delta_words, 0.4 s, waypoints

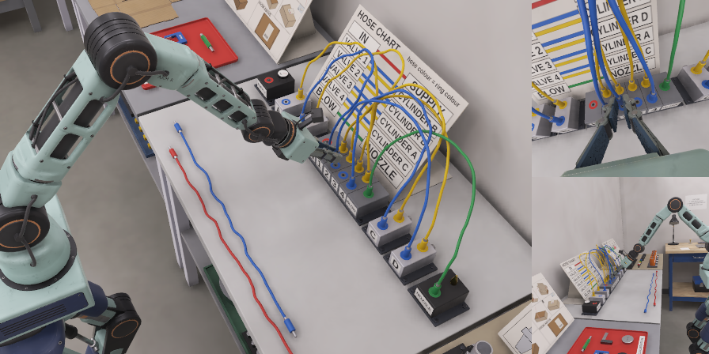R 157 1022 945, 63 70 33, 46 0 -89, 12. Base. Camera 1121, 0 76 65, 100 0 0

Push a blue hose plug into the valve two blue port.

R down 7 close 12 B500500500
